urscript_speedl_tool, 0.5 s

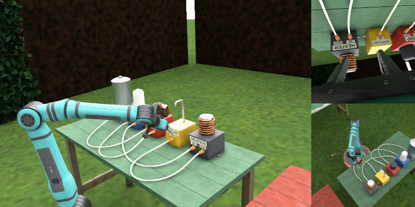R 6 654 1405, 42 67 61, -83 0 56, 70. Camera 882, -2 33 94, 100 7 0

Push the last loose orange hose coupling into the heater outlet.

speedl(in_tool([-0.022, 0.113, -0.156, -0.15, 0.00, -0.12]), a=5)
rq_move(93)
